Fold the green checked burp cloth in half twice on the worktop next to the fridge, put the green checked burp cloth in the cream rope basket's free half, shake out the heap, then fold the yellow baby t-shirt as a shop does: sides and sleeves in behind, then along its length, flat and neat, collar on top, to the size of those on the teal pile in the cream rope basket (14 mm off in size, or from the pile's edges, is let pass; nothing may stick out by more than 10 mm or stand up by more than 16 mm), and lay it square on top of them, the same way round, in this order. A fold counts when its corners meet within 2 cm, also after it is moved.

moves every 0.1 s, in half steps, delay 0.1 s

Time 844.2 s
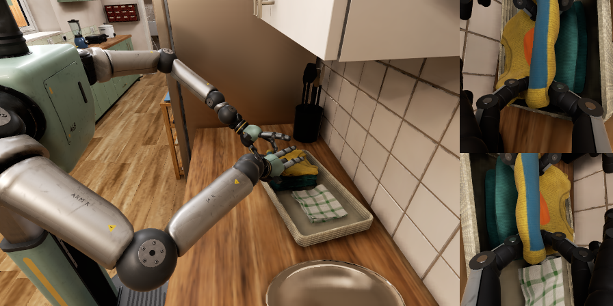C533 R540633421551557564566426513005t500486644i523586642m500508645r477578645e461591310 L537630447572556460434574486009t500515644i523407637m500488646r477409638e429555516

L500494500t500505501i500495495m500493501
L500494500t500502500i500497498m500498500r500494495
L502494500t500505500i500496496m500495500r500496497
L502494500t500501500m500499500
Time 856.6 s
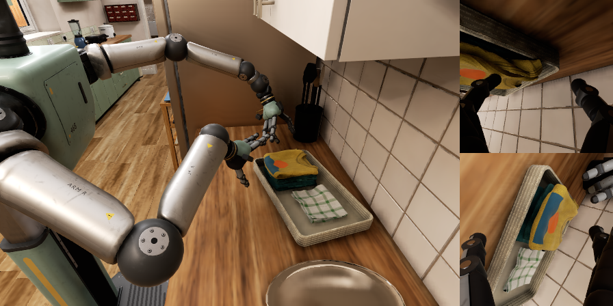C533 R515623418552570549537430561127t500425645i523597634m500574647r477603629e466580307 L552621471543579457571500571089t500554645i523397629m500448647r477397629e445539498

R482500516477488488500
R480500516479488488500i500504496
R482498518479488488500
R482502518479488488500
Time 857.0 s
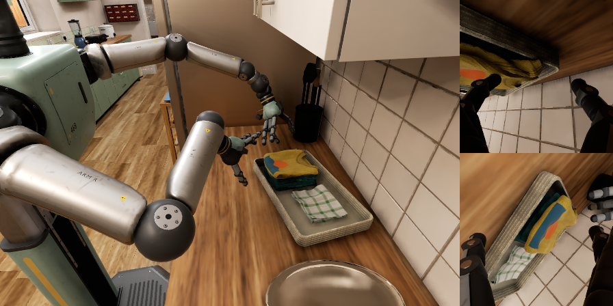C533 R512623421554573543526437573127t500425645i523597634m500574647r477603629e470578316 L552621471543579457571500571089t500554645i523397629m500448647r477397629e445539498

R484500520479488488500
R484502520477486488500i500504497
R486500522477486488500
R486500520479488488500e512476551
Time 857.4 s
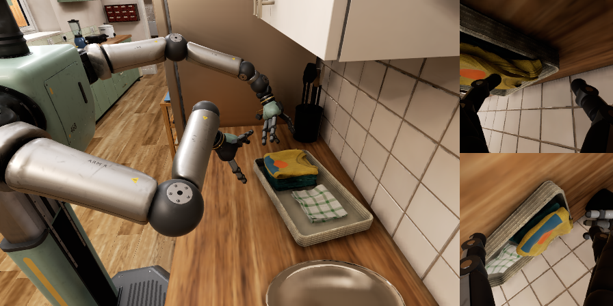C533 R508623426557574535512450586127t500425645i523597634m500574647r477603629e473575326 L552621471543579457571500571089t500554645i523397629m500448647r477397629e445539498

R488500519479488488500i500504496e514464551
R490502521479488488500e514456553
R490504521481490490500i500504497e512454551
R492504521481490490500e508454553
